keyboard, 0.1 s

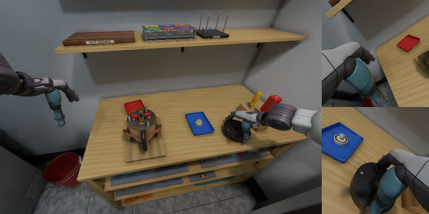R 436 579 449, 1 100 0, -16 0 99, 119, tips 21 -22 147, 30 135 150, 6 134 152. L -376 343 368, 0 100 0, 18 0 -98, 119, tips 22 14 152, 30 -130 154, 6 -130 154. Base. Head -10 42. Camera 619, 0 67 74, 100 0 0

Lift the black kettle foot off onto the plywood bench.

R> f4 w1
